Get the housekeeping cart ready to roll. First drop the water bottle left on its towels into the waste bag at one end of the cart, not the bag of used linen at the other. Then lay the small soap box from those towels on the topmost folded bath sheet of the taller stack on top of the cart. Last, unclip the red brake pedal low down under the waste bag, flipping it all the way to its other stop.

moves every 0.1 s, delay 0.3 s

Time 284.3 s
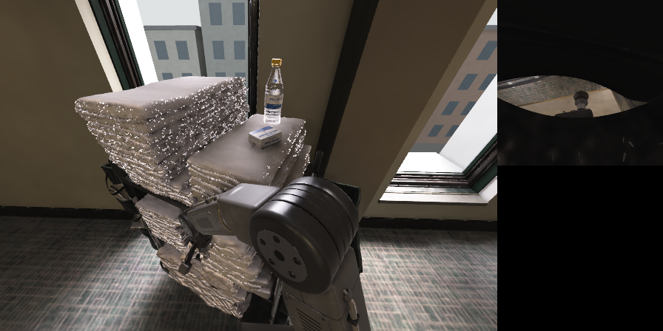C535 R463649328500600500600500495040e515546282

hold
R500491498502502502500
R500478495504504505500
R501463491507507509500
R501451488510510512500
R501444487511511514500
R502442490511511514500
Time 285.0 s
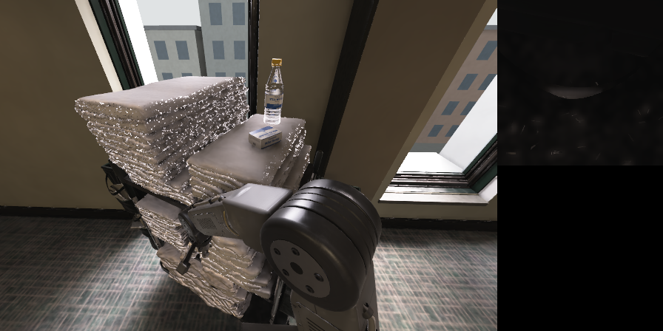C535 R463643326495600505599506491040e518544278

R503442494510511512500
R504442497509510511500
R505442501509509511500
R507442505508508510500
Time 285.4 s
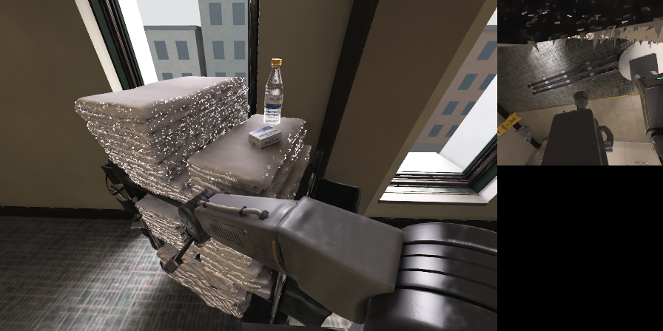C535 R464618322477594524593529477040e534539258

R507442507507508509500
R507443508507507509500
R508443508508507509500
R509443509508508509500e508503491
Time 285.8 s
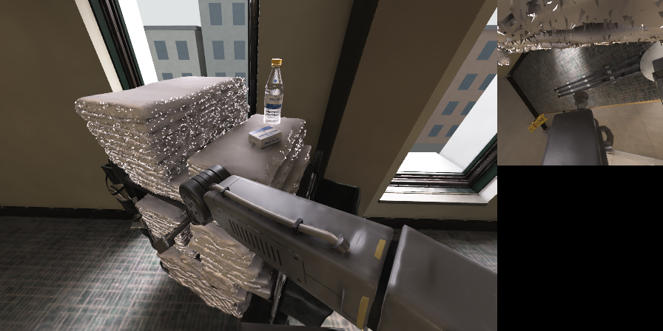C535 R467591322467586540583547470040e545540244

R513445512508509510500
R520449517509509511500
R528456522510510512500
R535464527511511513500
